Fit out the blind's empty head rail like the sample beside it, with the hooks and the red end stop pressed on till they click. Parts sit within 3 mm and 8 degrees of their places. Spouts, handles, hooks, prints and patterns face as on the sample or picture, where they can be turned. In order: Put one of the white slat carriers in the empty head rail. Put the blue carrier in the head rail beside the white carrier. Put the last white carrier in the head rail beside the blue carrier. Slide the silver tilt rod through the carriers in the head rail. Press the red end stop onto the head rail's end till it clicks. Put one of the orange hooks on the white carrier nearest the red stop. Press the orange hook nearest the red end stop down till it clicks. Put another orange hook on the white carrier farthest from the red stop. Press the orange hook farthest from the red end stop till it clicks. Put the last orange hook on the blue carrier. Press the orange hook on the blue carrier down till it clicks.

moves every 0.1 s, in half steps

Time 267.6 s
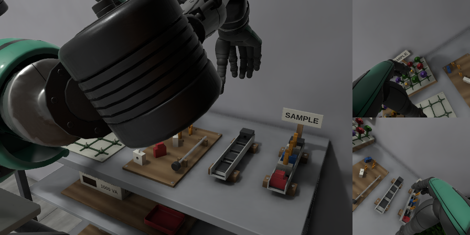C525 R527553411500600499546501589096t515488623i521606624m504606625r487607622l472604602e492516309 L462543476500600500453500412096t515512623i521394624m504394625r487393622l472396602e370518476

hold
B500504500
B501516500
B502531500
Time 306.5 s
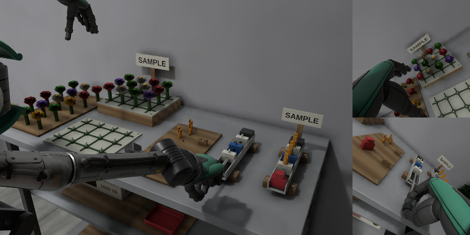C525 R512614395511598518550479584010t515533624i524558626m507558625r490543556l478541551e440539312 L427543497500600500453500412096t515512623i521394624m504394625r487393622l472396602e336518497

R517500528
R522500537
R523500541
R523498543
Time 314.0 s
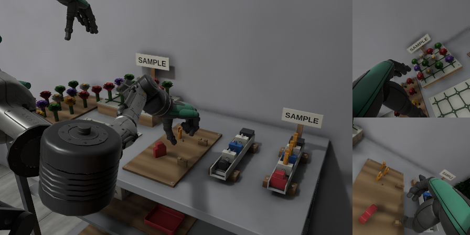C525 R501603442511599512578484560042t515518624i524575626m506575626r490540566l478539559e469554334 L427543497500600500453500412096t515512623i521394624m504394625r487393622l472396602e336518497

R415496552477534524500
R430502542481528519500
R452510528488518512500
R474518512493508507500
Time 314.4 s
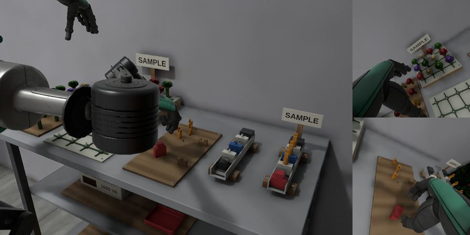C525 R488604450501600500588499547042t515518624i524575626m506575626r490540566l478539559e481546353 L427543497500600500453500412096t515512623i521394624m504394625r487393622l472396602e336518497

R490518504
hold
R500502500500500500500
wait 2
R500510500t500504500i500495500m500496500
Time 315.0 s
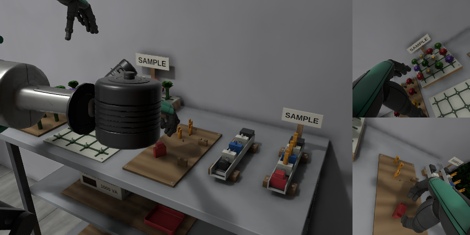C525 R487605450500600499589501546042t515518624i524575626m506575626r490540566l478539559e481545355 L427543497500600500453500412096t515512623i521394624m504394625r487393622l472396602e336518497

R500520498t500505500i500494500m500495500
R500532498t500505500i500494500m500495500
R500534500t500504501i500493500m500494500
R500530500t500504500i500494500m500495500
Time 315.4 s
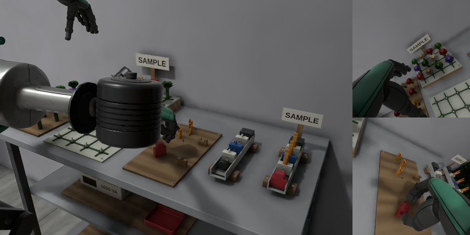C525 R487611450500600499589501547030t515523624i524568626m506569626r490540566l478539559e482545356 L427543497500600500453500412096t515512623i521394624m504394625r487393622l472396602e336518497

R500520500t500504500i500493500m500494500
Rt500506500i500493500m500494500
R498500498i500493500m500495500
Rt499500500i500497499m500495500
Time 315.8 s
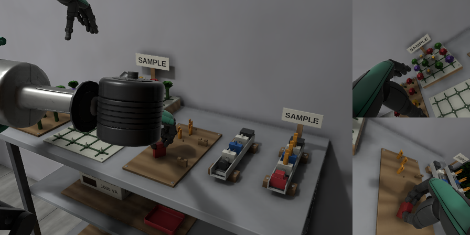C525 R487613450500600500589500546019t515527625i524561626m506562625r490540566l478539559e482545356 L427543497500600500453500412096t515512623i521394624m504394625r487393622l472396602e336518497

Rt500505498i499496498m500499499
Rt501513496i498493497m500497498r500501498l501500499
R500498500t502521494i498491497m500495497r500500497l501500497
R502490500500502500500t503521494i498489497m500492497
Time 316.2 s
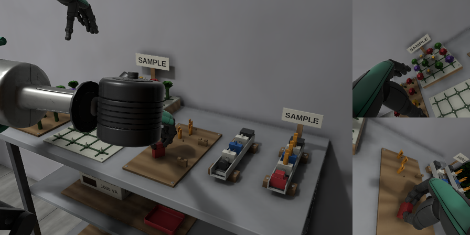C525 R487613450500600499589501546018t514528624i524561626m506561625r490540564l479539558e482546356 L427543497500600500453500412096t515512623i521394624m504394625r487393622l472396602e336518497

R504482497500504500500i498488496r500500497
R515472490500510498500r500500497l501500498
R527468481499520496500l501501498
R546470468499534494500r500500497l500500498
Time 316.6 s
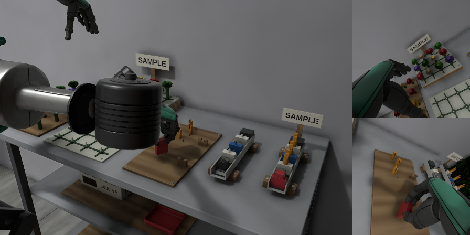C525 R490608448501600499592500540018t514528624i524561626m506561625r490540561l479540555e481546355 L427543497500600500453500412096t515512623i521394624m504394625r487393622l472396602e336518497

R560476458499546494500l500500498
R575478448501554492500
R584478444500560490500r500501498l500501498
R588476441498564490500
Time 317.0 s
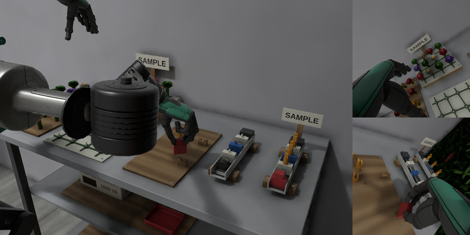C525 R504604438505600499600495505018t514528624i524560626m506561625r490540559l479540553e480546352 L427543497500600500453500412096t515512623i521394624m504394625r487393622l472396602e336518497

R586476442498564490500
R578478445498560490500t504520494m499492496r500501498l500501499
R571482450498554490500
R558490460499542492500
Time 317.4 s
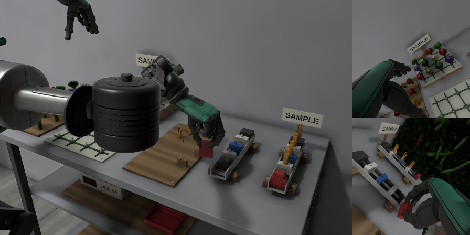C525 R520599426510599495593489464018t515528624i524561626m506561625r490541557l478541551e481545354 L427543497500600500453500412096t515512623i521394624m504394625r487393622l472396602e336518497

R546500470499532494500r499502499
R525510482499520496500
R511516492
R502512498
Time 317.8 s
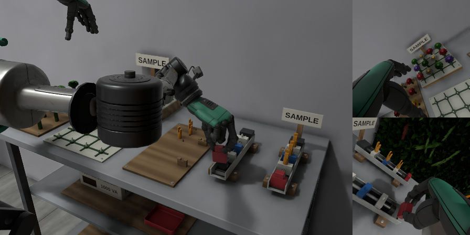C525 R527601422512599493585486450018t515528624i524561626m506561625r490543556l478542551e482545356 L427543497500600500453500412096t515512623i521394624m504394625r487393622l472396602e336518497

hold
R500498500500500500500
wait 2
R500504498501510496500
R499508496503520491500
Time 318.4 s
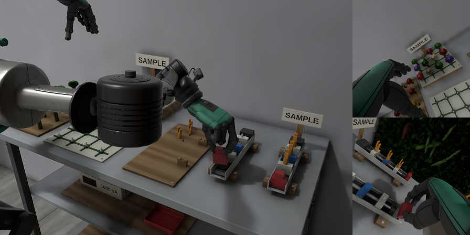C525 R527602422512599493584486448018t515528624i524561626m506561625r490543556l478542551e482545356 L427543497500600500453500412096t515512623i521394624m504394625r487393622l472396602e336518497

R500510498
R500508500
R500508500500502500500
R500508498
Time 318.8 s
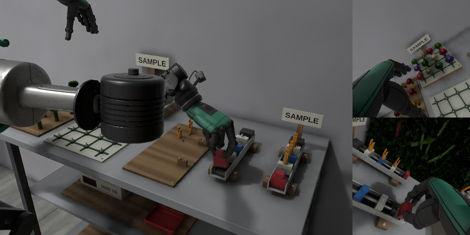C525 R527604422515599492580484442018t515528624i524561626m506561625r490543556l478542551e483545358 L427543497500600500453500412096t515512623i521394624m504394625r487393622l472396602e336518497

R496506501
R494502503
R496502503502500502500
R500506500503500506500
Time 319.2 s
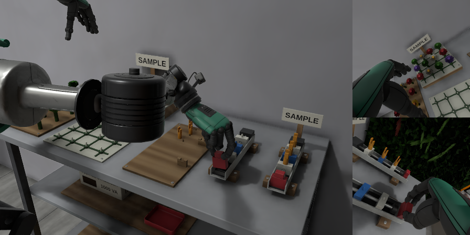C525 R527605422515599493579484441018t515528624i524561626m506561625r490543556l478542551e483545358 L427543497500600500453500412096t515512623i521394624m504394625r487393622l472396602e336518497

R505512495508500513500
R509516494511500517500t505519494i498487495m500492497
R509518494508500515500
R506516497506500509500
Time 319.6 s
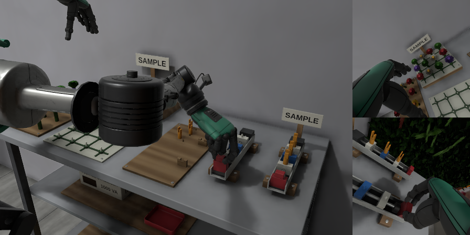C525 R528608421505600498580495441017t516529624i525561626m506561625r490543556l478542551e482545357 L427543497500600500453500412096t515512623i521394624m504394625r487393622l472396602e336518497

R502516498503500506500
R500516498
R500520498
R500526498t501519494i497488496
